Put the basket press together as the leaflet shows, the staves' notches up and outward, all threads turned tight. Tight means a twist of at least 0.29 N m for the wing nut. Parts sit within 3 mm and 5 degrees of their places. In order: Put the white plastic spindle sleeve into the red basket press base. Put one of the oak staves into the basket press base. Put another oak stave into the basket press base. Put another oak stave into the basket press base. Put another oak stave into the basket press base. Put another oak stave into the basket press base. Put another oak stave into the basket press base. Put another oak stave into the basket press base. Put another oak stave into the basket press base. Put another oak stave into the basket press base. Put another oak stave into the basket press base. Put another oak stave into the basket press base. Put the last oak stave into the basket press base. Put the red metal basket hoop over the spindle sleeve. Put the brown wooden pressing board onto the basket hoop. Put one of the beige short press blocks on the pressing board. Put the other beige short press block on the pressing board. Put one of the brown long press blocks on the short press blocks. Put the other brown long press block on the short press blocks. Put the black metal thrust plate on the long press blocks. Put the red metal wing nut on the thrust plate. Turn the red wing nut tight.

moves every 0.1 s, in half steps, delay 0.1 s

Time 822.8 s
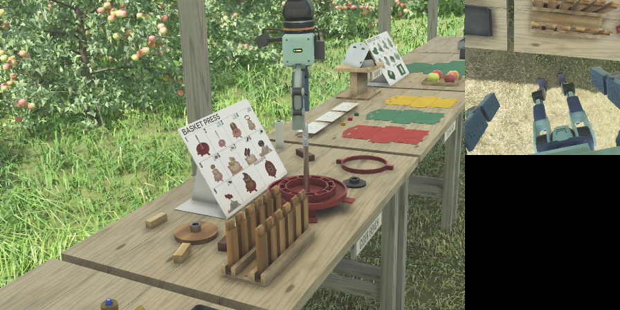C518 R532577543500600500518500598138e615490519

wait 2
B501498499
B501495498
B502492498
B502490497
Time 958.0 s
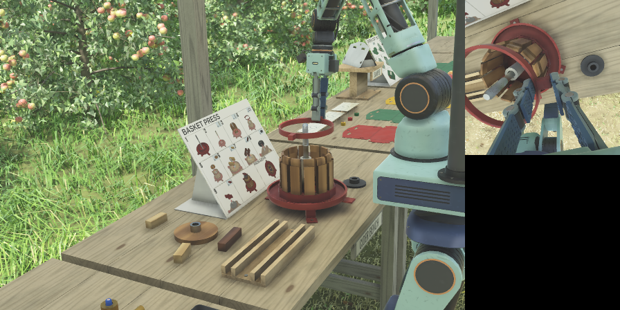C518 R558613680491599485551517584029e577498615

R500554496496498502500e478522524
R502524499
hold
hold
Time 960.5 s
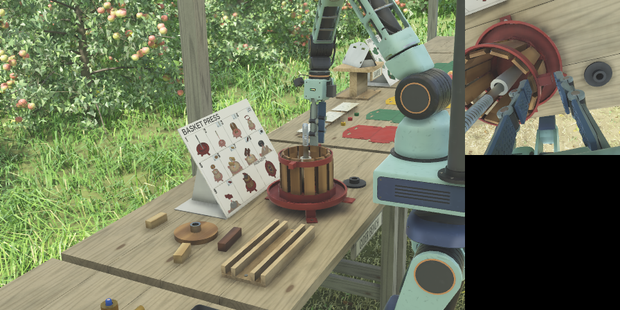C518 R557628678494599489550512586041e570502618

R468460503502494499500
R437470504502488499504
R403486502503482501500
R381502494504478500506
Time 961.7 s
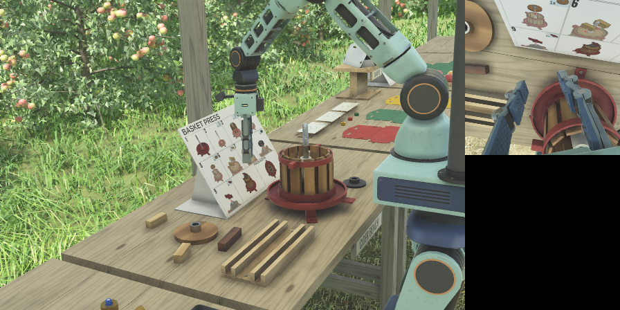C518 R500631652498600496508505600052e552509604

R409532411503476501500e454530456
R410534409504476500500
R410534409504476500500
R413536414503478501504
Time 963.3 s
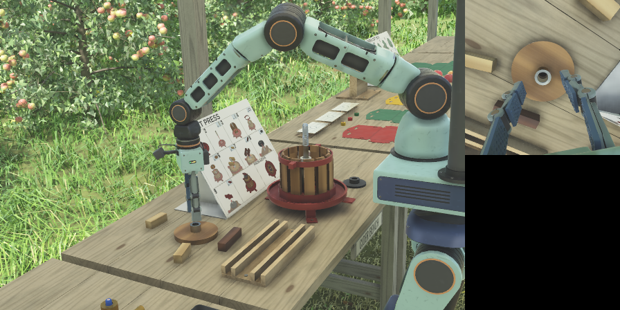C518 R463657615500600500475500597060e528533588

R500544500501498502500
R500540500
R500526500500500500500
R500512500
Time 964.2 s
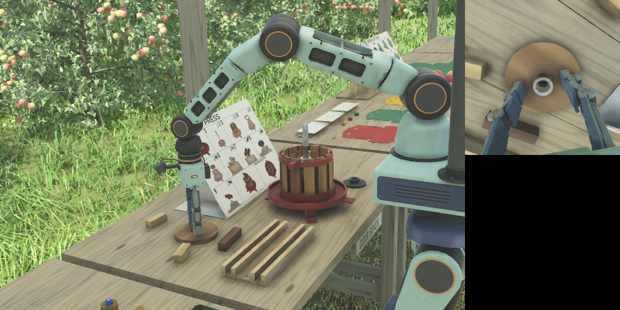C518 R463666615500600500475500597058e525539589

R500500500500500500460
R501500502500500500460
hold
hold
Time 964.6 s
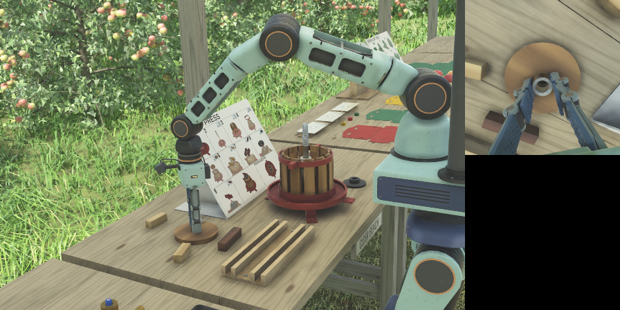C518 R464666615500600500475500597029e525539589

R500500500
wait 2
R500482500e504492489
R504462503e510476488
R520432508500504500500e526448494
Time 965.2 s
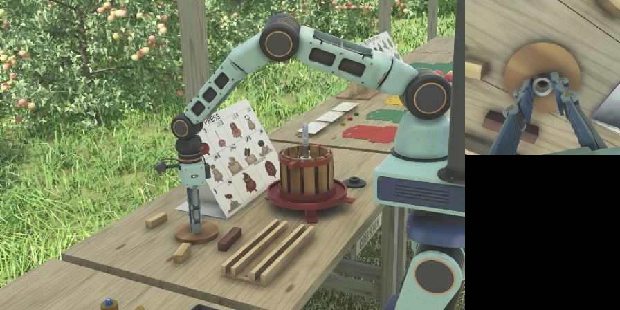C518 R464665615500600500475500597029e526538588

R540410518500508500500
R558406527500512500500
R573410535499514498500
R581414538499514498500
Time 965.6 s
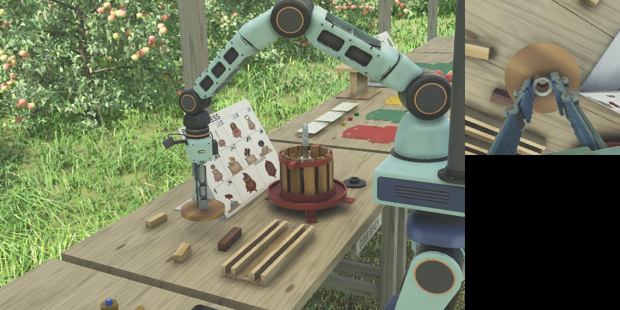C518 R471648619499600500480500598029e534523587

R582416540501516497500
R582418540501516497500
R584416539499516498500
R584416539499516498500
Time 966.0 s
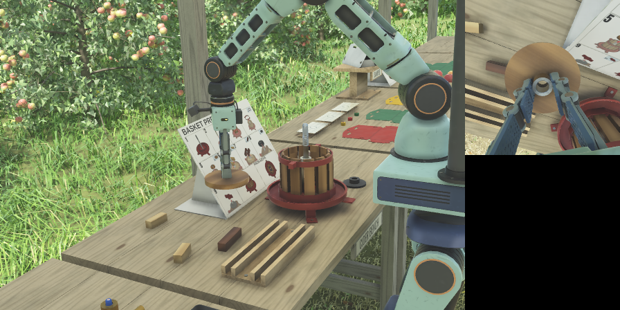C518 R489629627499600500491499600029e550507588

R584416539499516498500
R582416540499516498500
R583416541501516497500
R588424546501516497500
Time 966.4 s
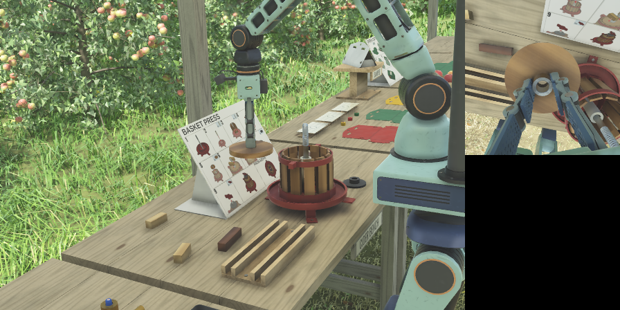C518 R507611635499600500504500600029e568495589

R592436550499516498500
R596452557499518498500
R596468564499518498500
R593486566501516497500
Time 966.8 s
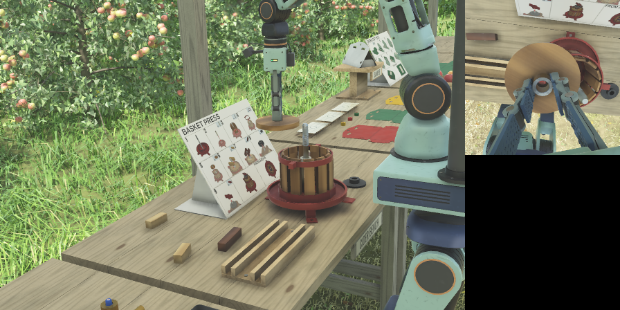C518 R528597646499600500516500599029e584489589

R586504560501514497500
R555518540
R525524519500504500500e484504504
R507518505e484502499
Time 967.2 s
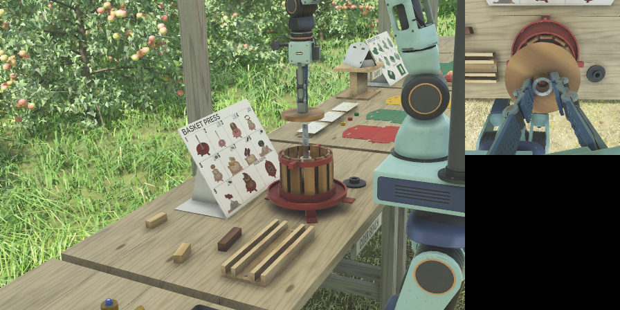C518 R545597658499600500526501597029e589488592

R500506500502500499500e494500501
hold
hold
R497506499
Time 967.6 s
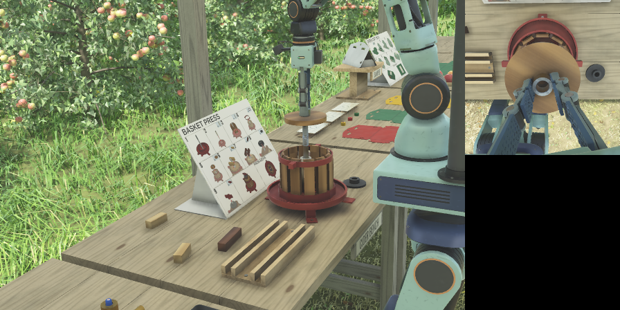C518 R546599659500600500527500596029e586488592

R496514500
R498518501502500499500
R500518500
R499524498
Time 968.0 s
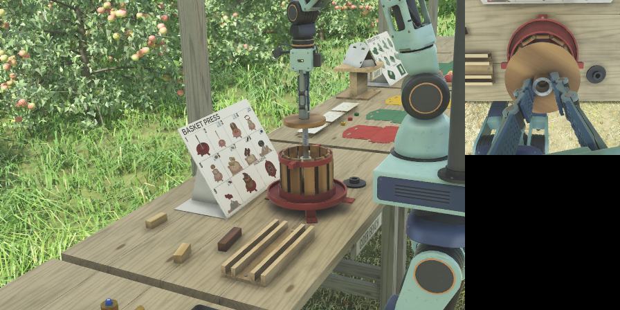C518 R546602659500600501527499596029e585489592

R500534500
R500548500
R500562500
R498566501
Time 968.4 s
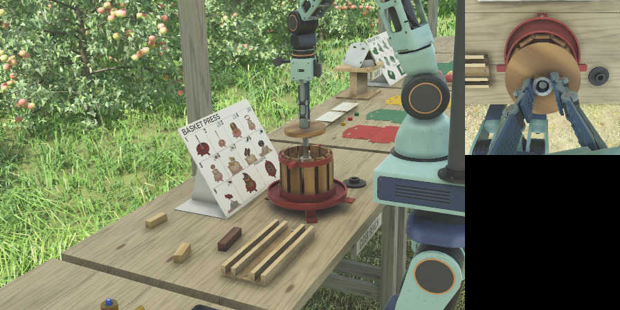C518 R546610659500600501526500596029e581490594

R500564500
R500552500
R500542500
R500528500
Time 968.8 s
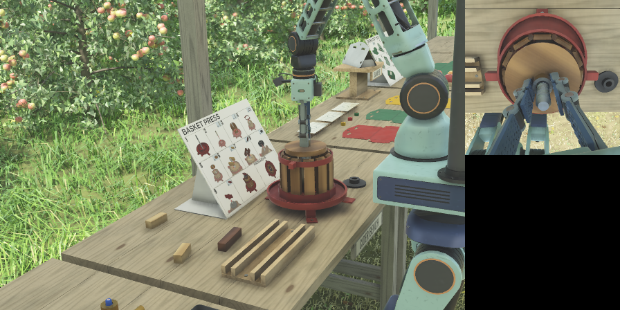C518 R546623659500600501526499596029e572494599

R500518500
R500508500
hold
hold
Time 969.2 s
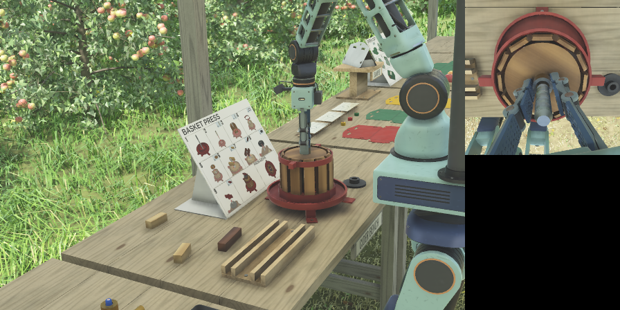C518 R546628659500600501526499596029e570496601

R500500500500500500519
hold
hold
hold
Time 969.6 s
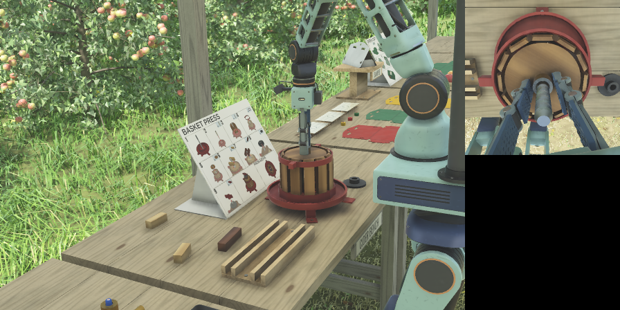C518 R546628659500600501527499596041e570496601

hold
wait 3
R500482500
R497464499500500500503
R479458504
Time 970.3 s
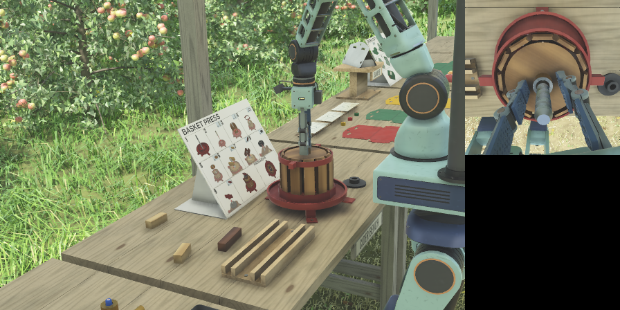C518 R546627659500600501527499596048e571495600

R456464506500500500507
R419482509
R391498505499500498506e435534503
R379514486e428540495
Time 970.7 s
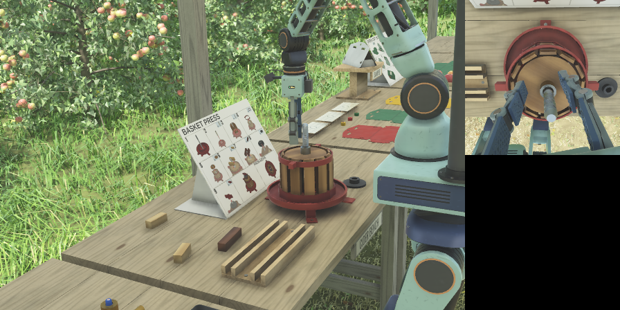C518 R536619660500600501527499596055e570495598

R386522463500500500506e440534487
R404528436e454526476
R414536417499500503505e463520465
R423540409e465520461
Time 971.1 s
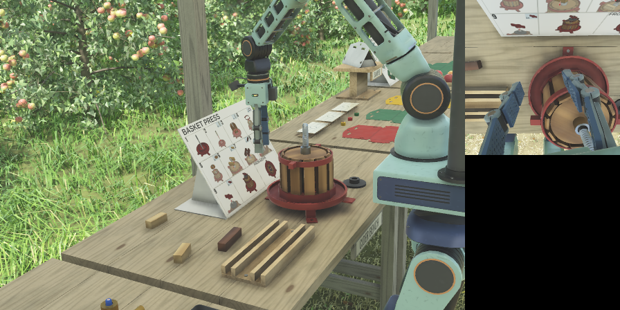C518 R511624653501600500527499596066e555503596

R427540407499500503505
R429540406
R427540402501500502505
R428540404
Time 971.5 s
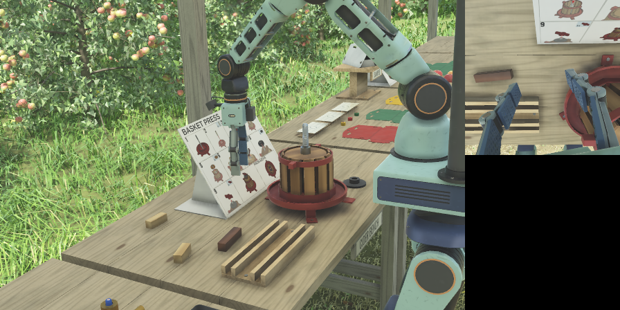C518 R495633632500600500527500596076e547509587

R428540404498498501505
R429540406e462544454
R428540409498500501505
R425540403
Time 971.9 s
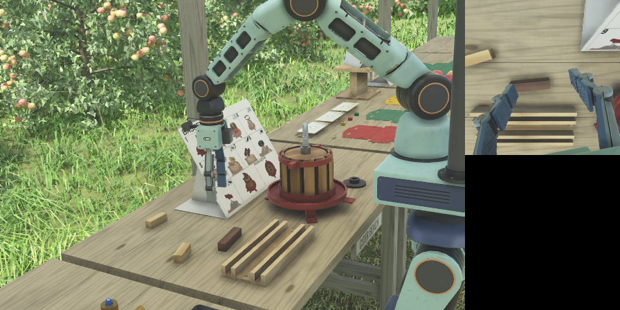C518 R479641611501600500526500596086e539517577

R429538406501500502504
R432542409
R438544419
R459540449
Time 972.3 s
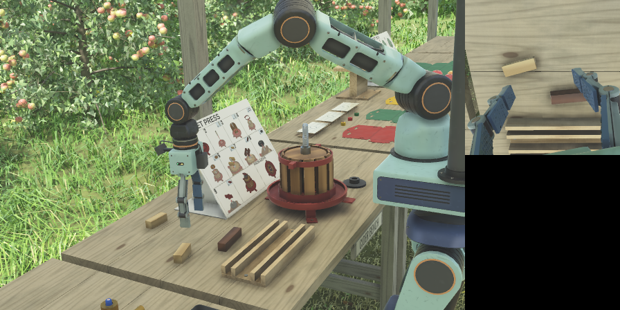C518 R463651590501600501526499596095e531530567

R481534476
R495520494
hold
hold
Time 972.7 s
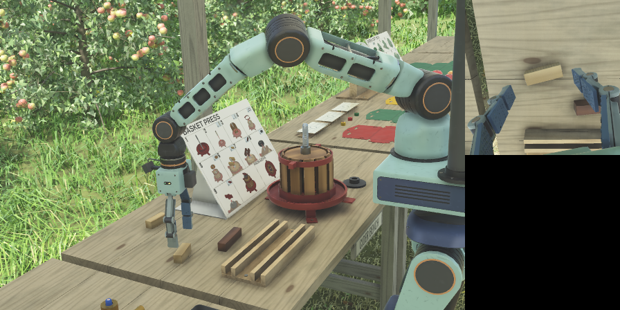C518 R457658583500600501527499596095e527538565

hold
R501510502498500501500
R502522504
R502536504
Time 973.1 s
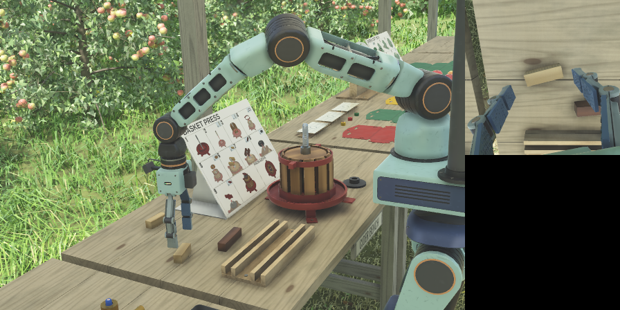C518 R457659583500600500526500596095e527538565

R499542503
R498536501
R500526500e494518496
R500514500e497510495
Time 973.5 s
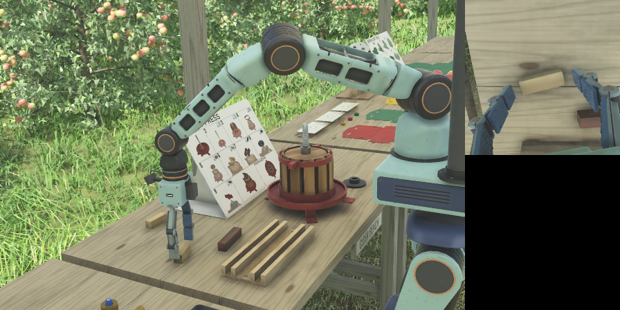C518 R457667584500600500527500596095e525543566

R500504500e499502498
Re500498500
R500498500500500500460
R500500500500500500460
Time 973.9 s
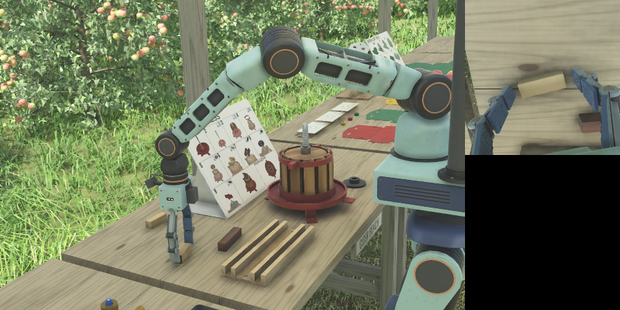C518 R457668584500600500527500596095e524544566

R500500500500500500460
R500500500500500500460
R500500500500500500460
R500500500500500500490
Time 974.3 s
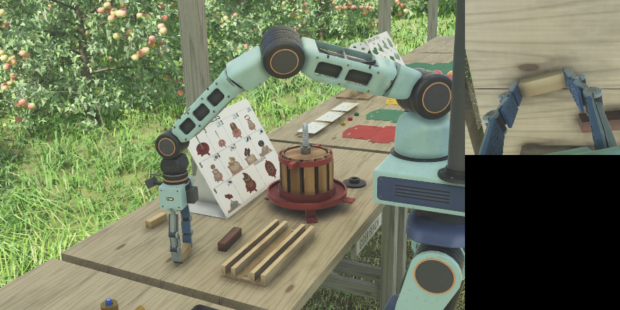C518 R457668584500600500527500596069e524544566

R500500500500500500490
R500500500500500500490
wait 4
R505482502
R517462507500502500500
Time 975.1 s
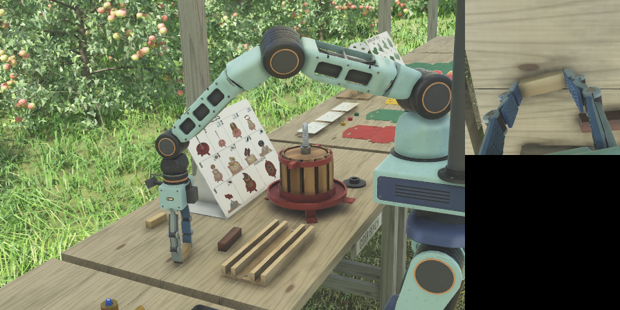C518 R457668584500600500527500596069e524544566

R549446522500504500500
R582440540499506498500
R602440548499506498500
R608442551499506498500e561412514
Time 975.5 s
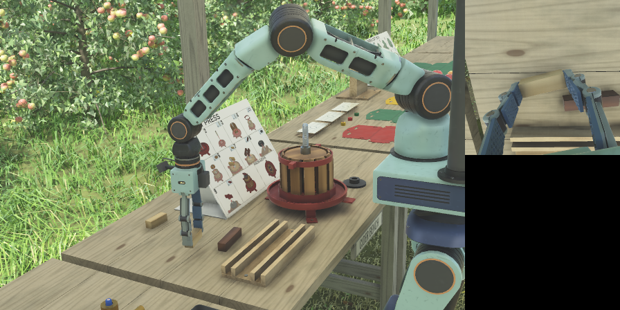C518 R467658588499600499529501596069e531530567

R612440554501508497500e565418514
R611440552501508497500
R611442552501508497500
R609442553501508497500
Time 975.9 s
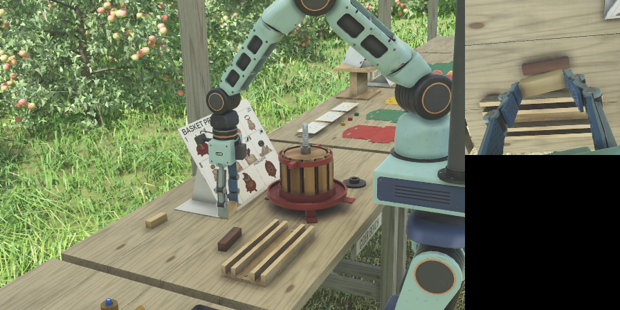C518 R491645600498600499534501594069e546510571

R609442553500506496500
R609442553500506496500
R609442553501508497500
R608444556501508497500
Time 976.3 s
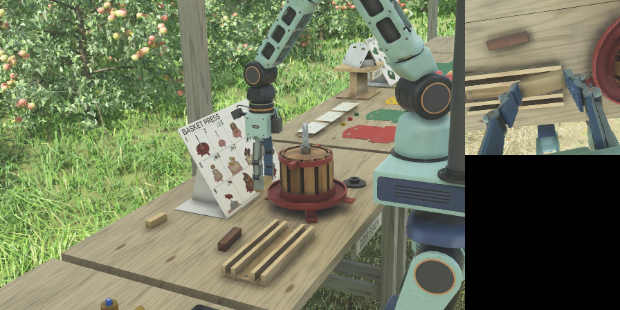C518 R515632611499600499539501592069e565496577

R605450568501508497500
R598460585501508497500
R584474601501508497500
R571486612501508497500e492502524
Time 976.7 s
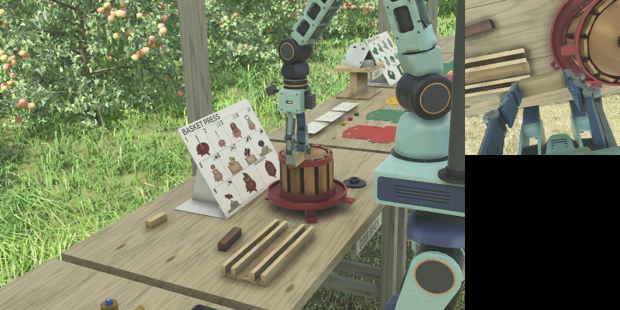C518 R538621625498600499544501590069e585488584

R561496617501508497500
R549504612501506497500
R533518580503504496500
R517528543504502498500
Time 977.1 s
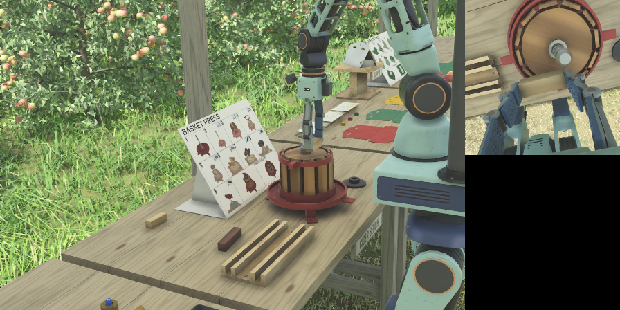C518 R552619649499600498549502587069e580490591

R505520515
hold
hold
hold
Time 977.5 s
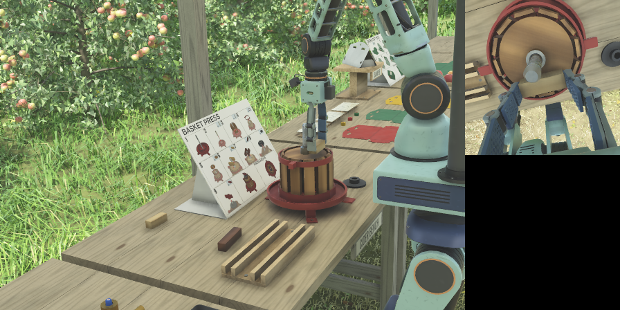C518 R554623654500600500550500587069e575492595

R500506500500502500500
R500514500
R500516500
R499512498
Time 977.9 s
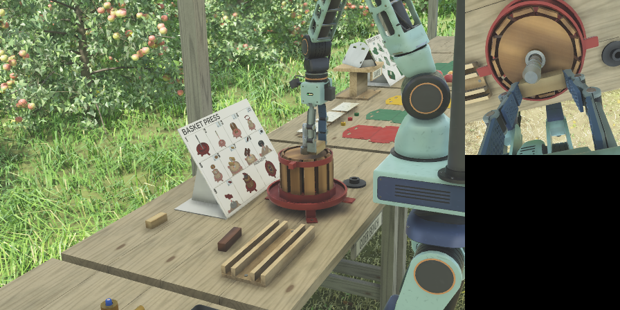C518 R554625654500600500550500586069e574493595

R499508498
R500506500
hold
hold
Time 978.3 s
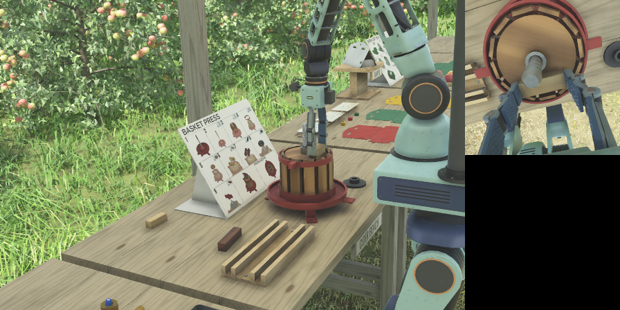C518 R554627654500600500550500586069e573493596

R500504500500500500517
hold
hold
hold
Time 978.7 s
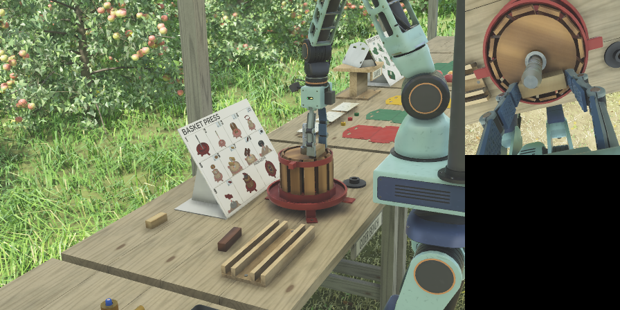C518 R554627654500600500550501586081e573494596

hold
hold
R500480500
R498464496
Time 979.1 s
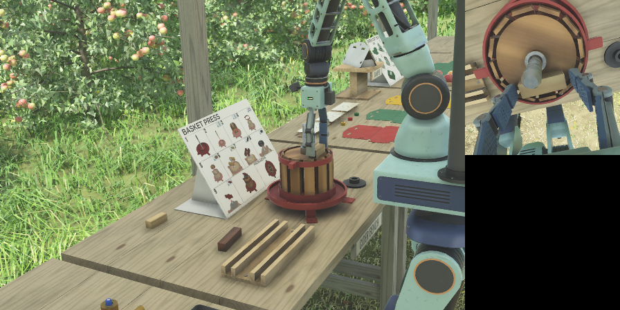C518 R554627654500600500550500587086e573494596

R491462473
R480470445501502502500
R467484411
R460494388502502504503
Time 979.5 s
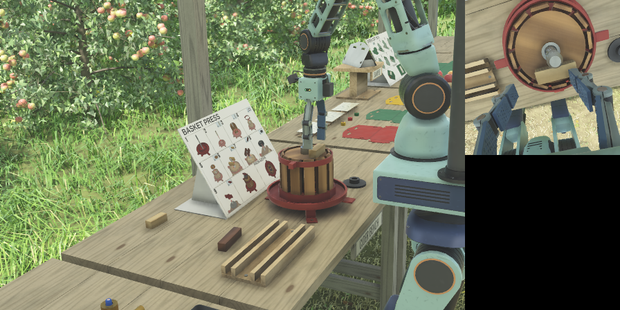C518 R551619646499600501551500586086e581490590

R456500381503502505500
R451500379502502504500
R434502394502504504500
R412504417503504505500
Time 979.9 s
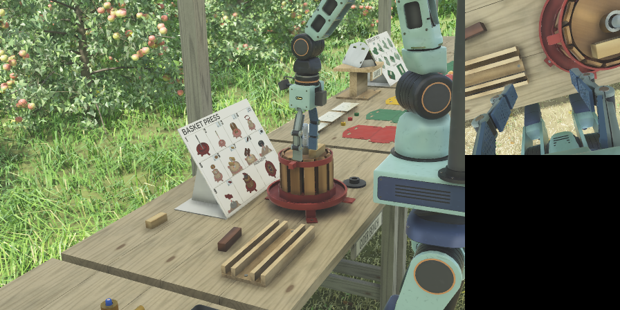C518 R540619620496600503552499585089e593486584

R392508458501502506500e424518464
R378512498501502506500
R370514522501502506503
R372514535501504506500
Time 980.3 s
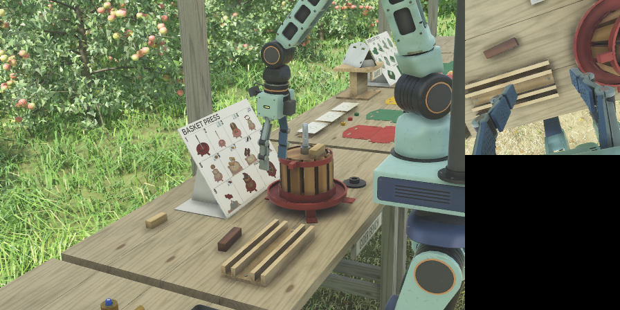C518 R516621613493600506554499584089e579490577

R376514537
R374514538501502506500
R372514539504502507500
R373514541504502507500
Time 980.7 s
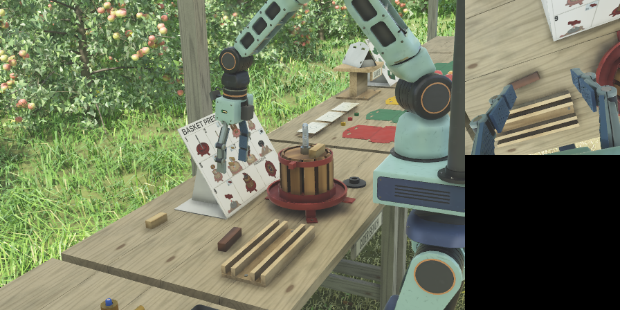C518 R489624620490599507556499583092e557501576

R374516538504502507500
R375518540502502508503
R376524539502502508500e426588526
R379536540504502507503
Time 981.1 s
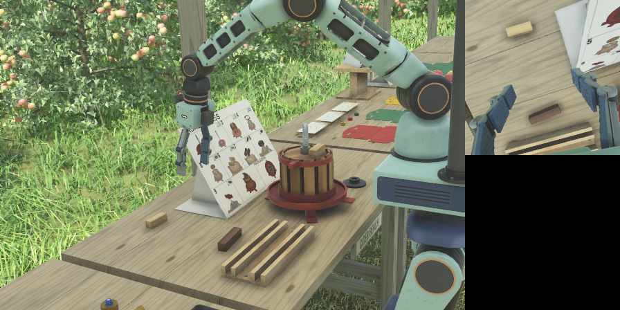C518 R461628628487599509557499582095e540516581

R388558535504502507500
R402576533
R428594527501502506500
R451604518
